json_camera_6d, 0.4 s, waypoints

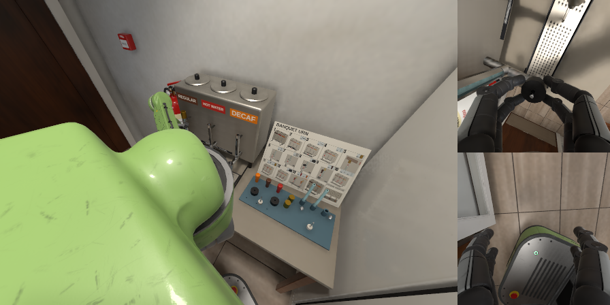R 288 876 642, 5 79 61, -52 54 -66, 126, tips 18 -74 147, 18 74 147, -18 74 147, -18 -74 147. L -271 -67 899, 9 58 81, -15 81 -56, 28, tips 19 22 146, 18 -22 147, -18 -23 146, -18 22 147. Base. Head 58 46. Camera 1507, 0 -70 -72
{"right": {"position": [0.288, 0.876, 0.642], "rotation": [0.853, 0.281, -0.440, -0.520, 0.543, -0.659], "gripper": 0.126, "thumb": [0.018, -0.074, 0.147], "index": [0.018, 0.074, 0.147], "middle": [-0.018, 0.074, 0.147], "ring": [-0.018, -0.074, 0.147]}, "left": {"position": [-0.271, -0.067, 0.899], "rotation": [0.984, 0.076, -0.159, -0.153, 0.814, -0.561], "gripper": 0.028, "thumb": [0.019, 0.022, 0.146], "index": [0.018, -0.022, 0.147], "middle": [-0.018, -0.023, 0.146], "ring": [-0.018, 0.022, 0.147]}, "base": [0.000, 0.000, 0.000], "head": [1.017, 0.797]}

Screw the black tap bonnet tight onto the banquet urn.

{"right": {"position": [0.288, 0.876, 0.641], "rotation": [0.853, 0.282, -0.440, -0.520, 0.543, -0.659], "gripper": 0.126, "thumb": [0.018, -0.074, 0.147], "index": [0.018, 0.074, 0.147], "middle": [-0.018, 0.074, 0.147], "ring": [-0.018, -0.074, 0.147]}, "left": {"position": [-0.271, -0.067, 0.900], "rotation": [0.933, 0.237, -0.271, -0.348, 0.785, -0.512], "gripper": 0.023, "thumb": [0.019, 0.019, 0.146], "index": [0.018, -0.015, 0.145], "middle": [-0.018, -0.017, 0.145], "ring": [-0.018, 0.016, 0.145]}, "base": [0.000, 0.000, -0.001], "head": [1.017, 0.797]}
